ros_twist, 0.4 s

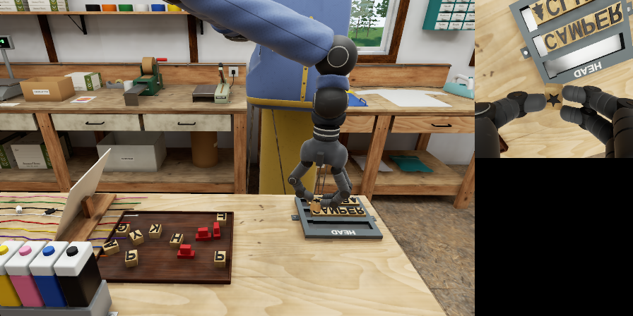R 696 134 116, 5 1 -100, 20 98 2, 18, tips 0 -21 159, 15 19 160, -15 20 160. Base. Camera 1360 93 554, -87 -23 -44, -25 97 0

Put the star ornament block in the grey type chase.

twist: {linear: {x: -0.094, y: 0.233, z: -0.058}, angular: {x: 0.01, y: -0.14, z: 0.70}}
gripper: {position: 0.004}
thumb: {thumb_x: 0.000, thumb_y: 0.000, thumb_z: 0.000}
index: {index_x: 0.000, index_y: 0.000, index_z: 0.000}
middle: {middle_x: 0.000, middle_y: 0.000, middle_z: 0.000}
cmd_vel: {linear: {x: 0.000, y: 0.000}, angular: {z: 0.000}}
